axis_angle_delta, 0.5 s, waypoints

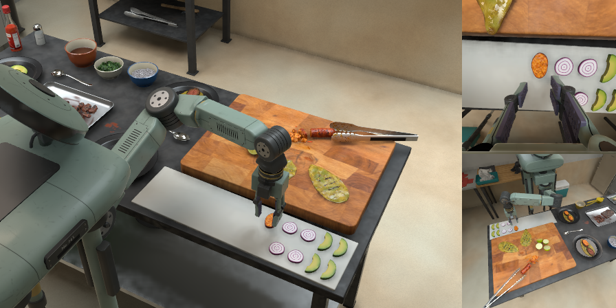R 494 -388 72, 0 0 -100, 4 -100 0, 42. Base. Camera -512 -810 1228, 67 36 -66, 48 -88 1

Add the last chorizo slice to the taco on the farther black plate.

position: 1.6 0.3 -4.3; rotation: 0.01 -0.01 -1.00 5.1
